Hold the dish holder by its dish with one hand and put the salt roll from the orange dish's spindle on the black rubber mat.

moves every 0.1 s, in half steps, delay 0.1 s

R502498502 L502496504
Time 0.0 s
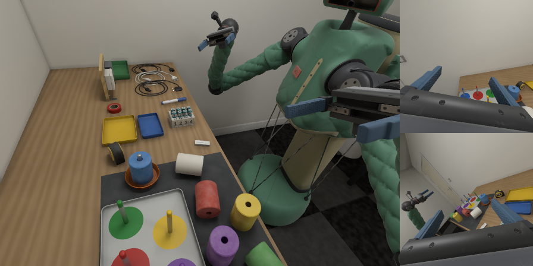C541 R518567457461507408417541538110e544672570 L544540305405507468474541587110e656640289

L502496502e512492497
Le529480491
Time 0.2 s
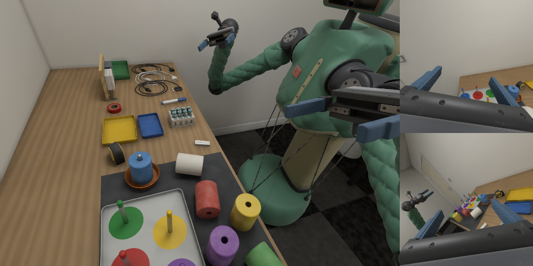C541 R518568457461507408417541538110e544672570 L544540305405507468474540588110e656640289

R502496504 Le539472488
Le541470490
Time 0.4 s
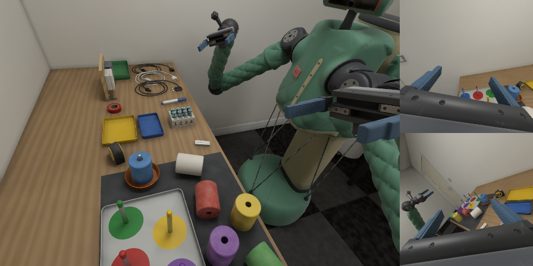C541 R518568457461507408417541538110e544672570 L544540305406507468473540588110e659638288

Le539470490
Le537470490
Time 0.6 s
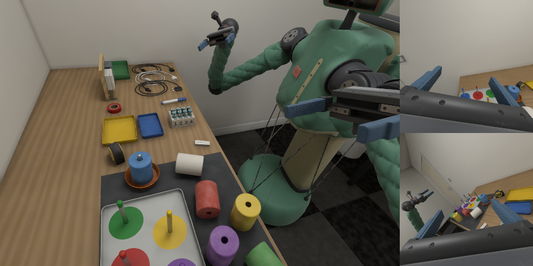C541 R518567457461507408417541539110e544671570 L544540305406507468473540588110e664635287

Le535470490
Le533470493
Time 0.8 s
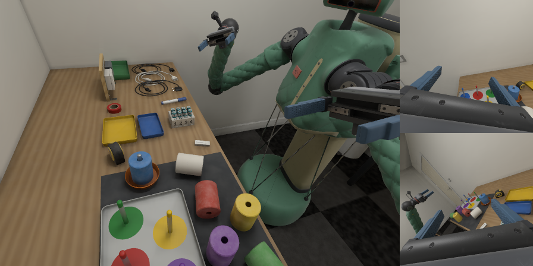C541 R518567457461507408417541538110e544672570 L544540305406507468473540588110e668632286

Le532470495
Le530470495
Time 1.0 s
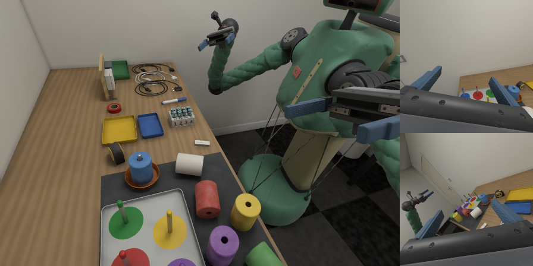C541 R518567457461507408417541538110e544671570 L544540304406507468473540588110e671629285

Le528470495
Le529470493
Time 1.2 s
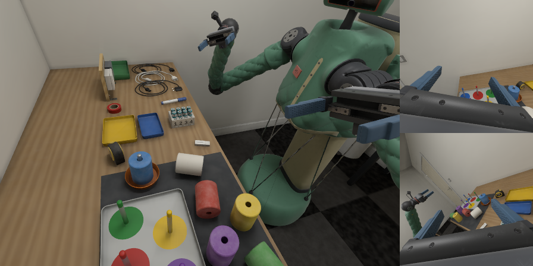C541 R518567457461507408417541538110e544671570 L544540305406507468473540588110e675626285

Le526470495
L502496504e518478496
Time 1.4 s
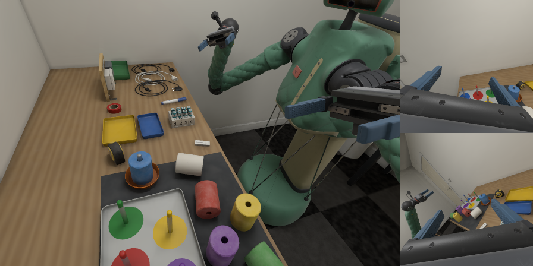C541 R518567457461507408417541538110e544671570 L544540305405507468473540588110e678622284

Le510488497
hold
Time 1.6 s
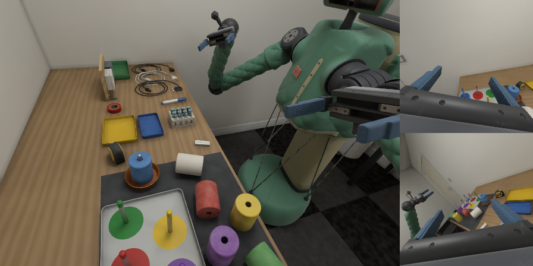C541 R518567457461507408417541538110e544671570 L544540305406507468473540588110e680620284

hold
hold
hold
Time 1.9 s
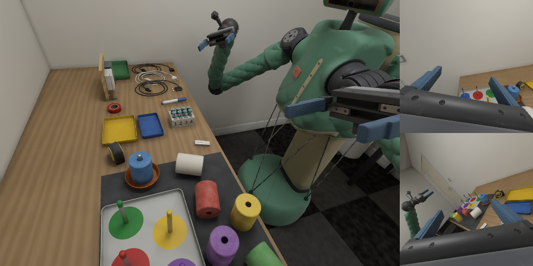C541 R518567457461507408417541538110e544671570 L544540305406507468473540588110e680620284

R500498500
R495500490500498498500
R488502479502496496500e489490491
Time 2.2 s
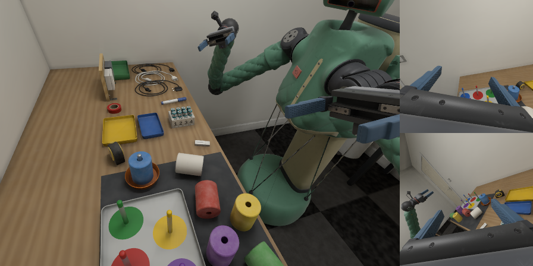C541 R518567457461507408417541538110e544672570 L544540305406507468473540588110e680620284

R482504466503496494500e481482490
R477508454505496493500e474480482
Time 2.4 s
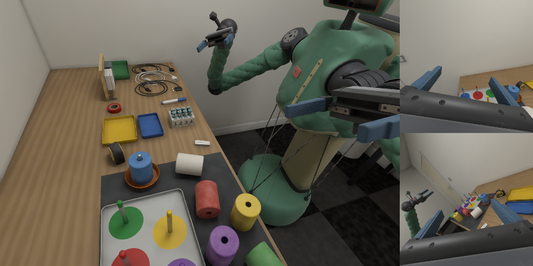C541 R516568454462508408417542537110e542670569 L544540305406507468473540588110e680620284

R472510440505494491500e467474475
R469516431507492489500e463470474
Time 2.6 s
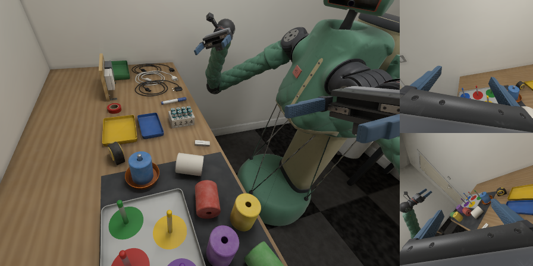C541 R514569449464511407418544537110e540668567 L544540305406507468473540588110e681620284

R466520421509492489500e459462470
R463526413511494489500e457456468
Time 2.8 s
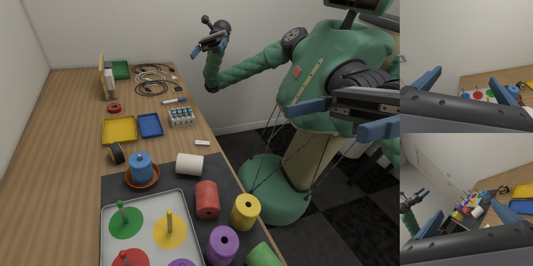C541 R510571441467515407419546536110e535665565 L544540305406507468473540588110e681620284

R460534403513494487500e452450465
R460544398517494486500e450444463
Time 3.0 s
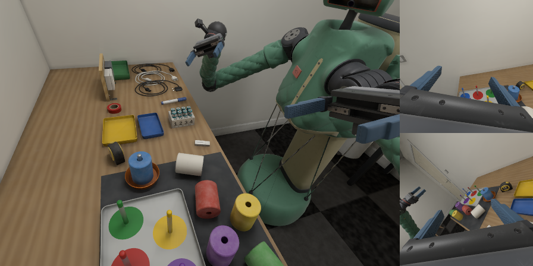C541 R507573434470519407420548535110e531660561 L544540305406507468473540588110e681620284

R458552398519496488500e452440461
R456558398519498490500e452434461
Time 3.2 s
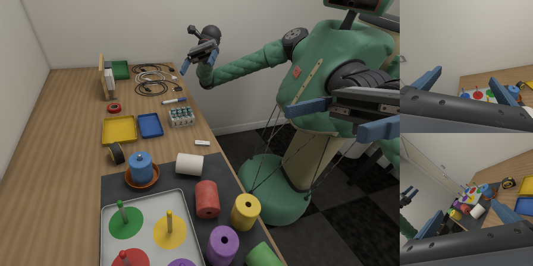C541 R501579420474527407422550537110e525654558 L544540305406507468473540588110e680620284

R456564406521500490500e454434462
R455568410521502492500e456428462
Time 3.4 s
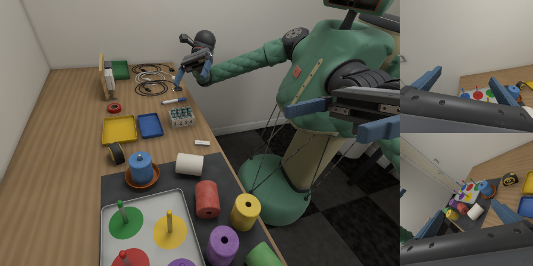C541 R496586408476535409423551540110e520647554 L544540305406507468473540588110e680620284

R452572418521504494500e460428462
R449574433523506494500e464430463
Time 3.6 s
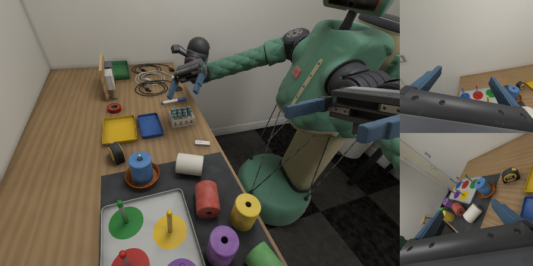C541 R491594397477543413425550544110e515639550 L544540305406507468473540588110e680620284

R446574443524506496500e468430463
R445566457520508500500e473434467
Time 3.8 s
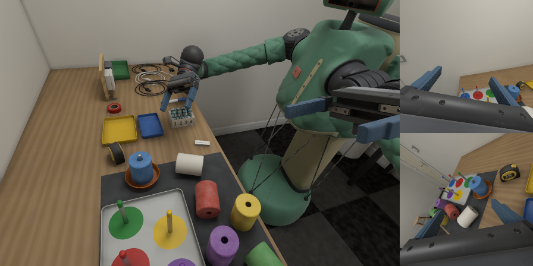C541 R485603389477551417428548550110e512631546 L544540305406507468473540588110e680620284

R442564468520510500500e477440468
R443558478518510500500e479442470
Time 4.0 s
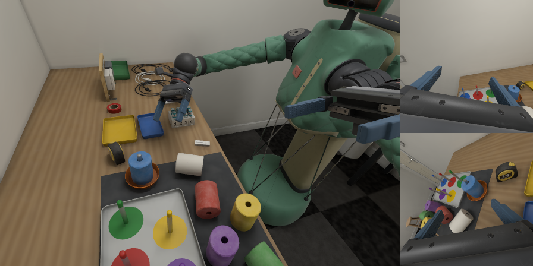C541 R479610384475558422429544555110e509624543 L544540305406507468473540588110e680620284

R448546487516508502500e483448474
R453538493514508503500e487458475
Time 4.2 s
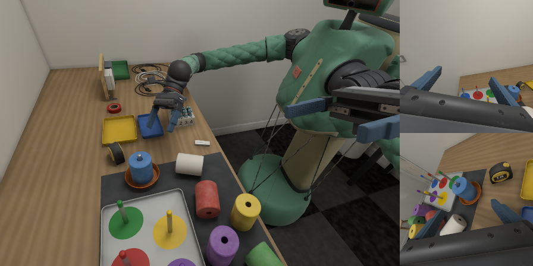C541 R472617381472563427431540561110e506618541 L544540305406507468473540588110e680620284

R462530498512508503500e490462477
R468522501508506501500e492472481
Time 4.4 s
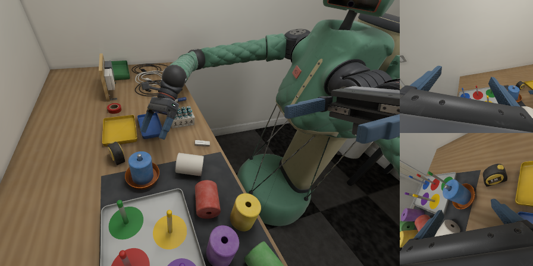C541 R468621380470566431432537564110e505613539 L544540305406507468473540588110e680620284

R478512502506504501500e494480484
R488506503
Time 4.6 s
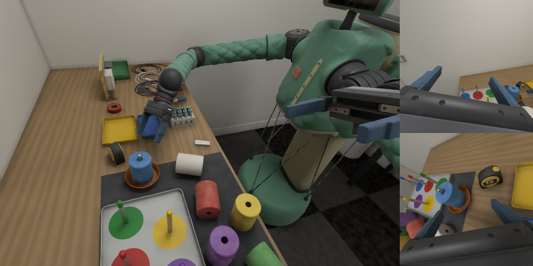C541 R464624380468568434434533567110e504609538 L544540305406507468473540588110e680620284

hold
hold
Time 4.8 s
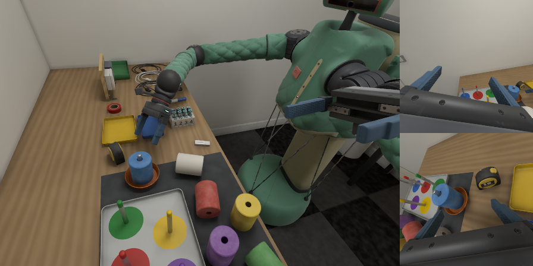C541 R462626380467570436434532568110e504608537 L544540305406507468473540588110e680620284

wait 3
R502494504
hold
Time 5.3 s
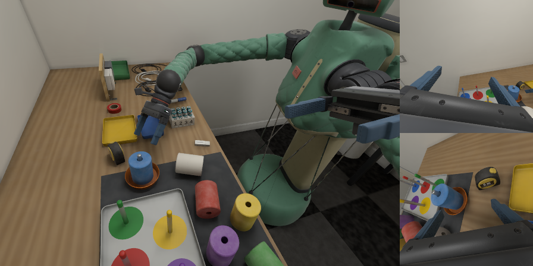C541 R462626380467570436434532569110e504608537 L544540305406507468473540588110e680620284

R502494504
hold
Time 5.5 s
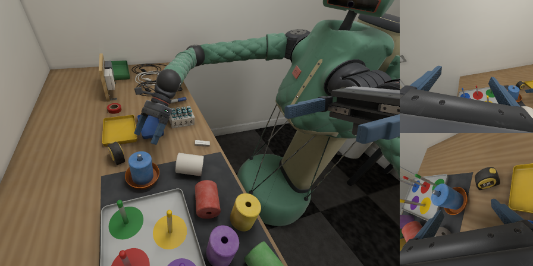C541 R462626380467570436435532569110e504608538 L544540305406507468473540588110e680620284

hold
hold
R502496502500500500460 L485512510502506496480
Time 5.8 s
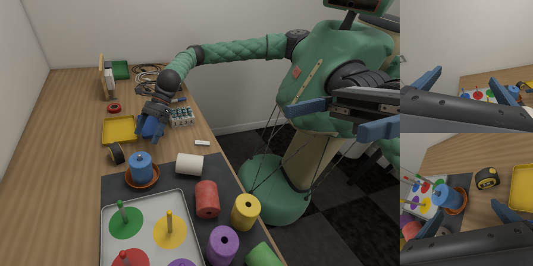C541 R462626380467570436435532569110e504608538 L544540305406507468473540588110e680620284

R502496502500500500460 L464532518503514490500
R502496502500500500460 L444548526502520484500
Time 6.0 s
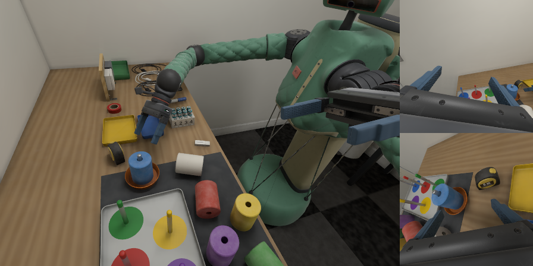C541 R462626380467570436435532569108e504608538 L541543306405510471477540589108e680619283

R502498502500500500460 L433560531504524480500
R502498502500500500460 L429564533504526478500
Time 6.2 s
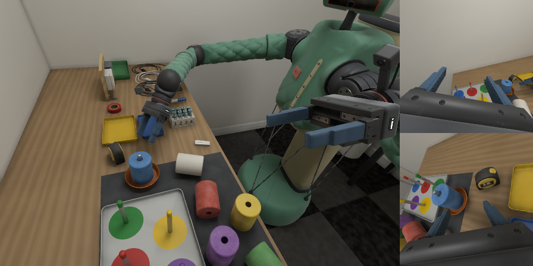C541 R462626380467570436435532569076e504608538 L536547308404515477485540590090e680617282

R502496504498500500460 L429566533504528478500e490436483
R502494504498500500469 L429566533506528477500
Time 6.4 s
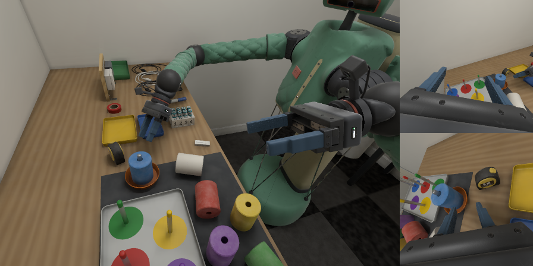C541 R462626380467570436435532569033e504608538 L526557312404525489500540592090e678611281

L431566535506526477500
L433564535504526480500
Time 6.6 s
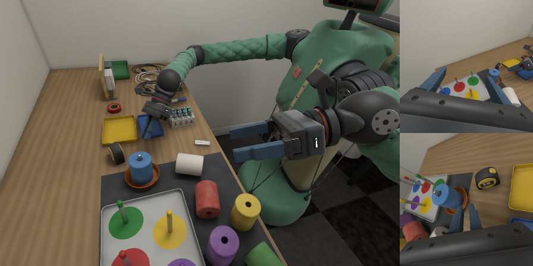C541 R462626380467569436435532568013e504608538 L520563314405532497510538592090e677604279

L433566535504528480500
L433566535506528477500
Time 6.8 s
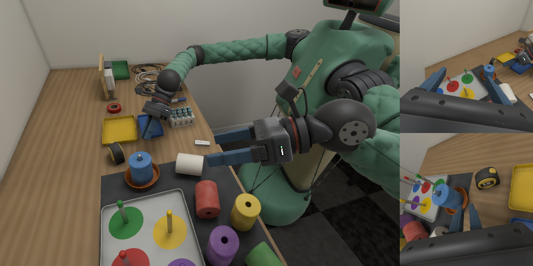C541 R462626380467569436435532568013e504608538 L510572319409541509525534591090e673595277

L433566537506526477500
L437562536504526478500
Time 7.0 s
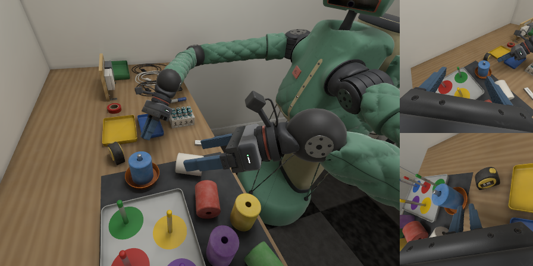C541 R462626380467569436435532568013e504608538 L502580322415548520537529588090e668584276

R502496502 L438566538504526478500e416380504
L440566540506526479500
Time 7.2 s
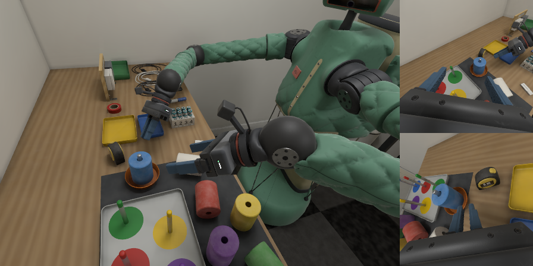C541 R462626380467569436435532568013e504608538 L495587326422555529548524584090e661572276

L442568542506526477500
L442566542504528478500
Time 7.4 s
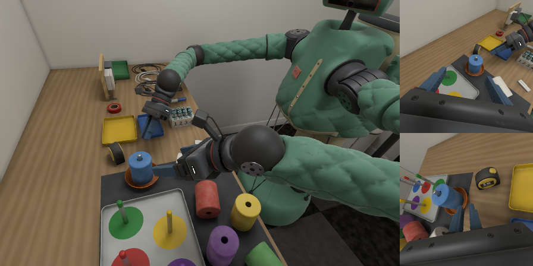C541 R462626380467569436435532568013e504608538 L488595330430560537558518580090e652561277

L444566546504528480500
L456558545504524481500
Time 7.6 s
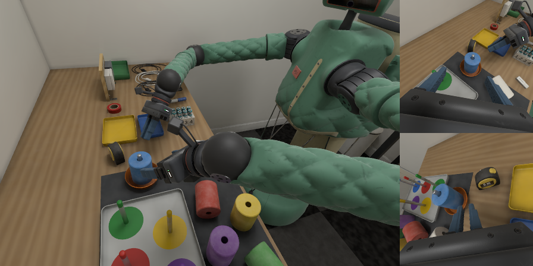C541 R462626380467569436435532568013e504608538 L481603335440566545567511573090e640552279

L466550540504520483500
L477536530503514488500e418482524
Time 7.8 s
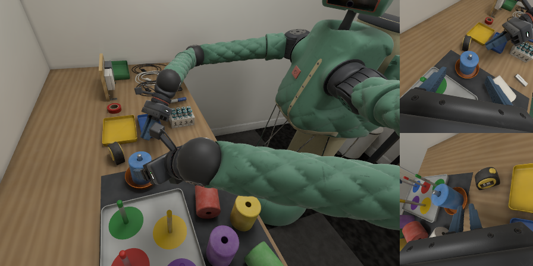C541 R462626380467569436435532568013e504608538 L476610339449569551574505567090e629549281

L486524523501510492500
L495508515
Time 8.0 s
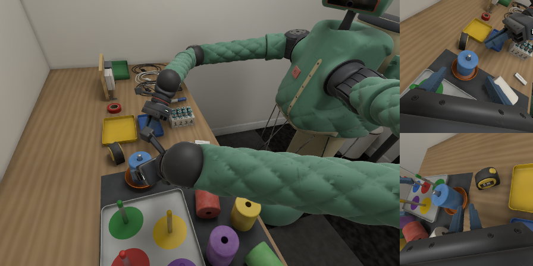C541 R462626380467569436435532568013e504607538 L474614342454570555577501563090e621547284

hold
L502496502500500500500
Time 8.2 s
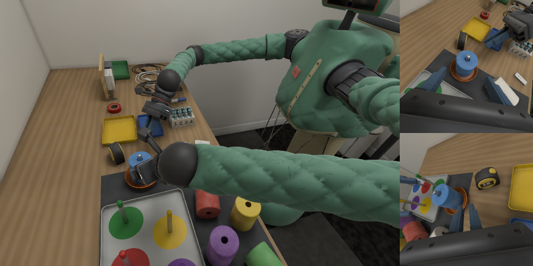C541 R462626380467569436435532568013e504607538 L473615343456571555578500562090e619546285

hold
R500502500 L500498504
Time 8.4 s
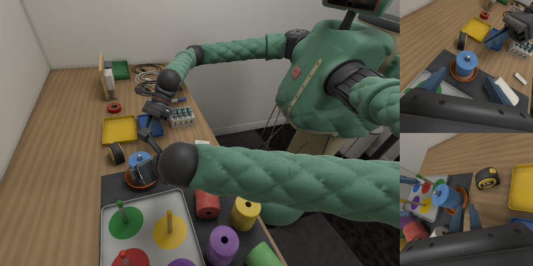C541 R462625380467569436435532568013e504607538 L473615343456570555578500562090e618546285

R492518485500502502500 L495508513500500498500
R483534468 L488522521e451492517
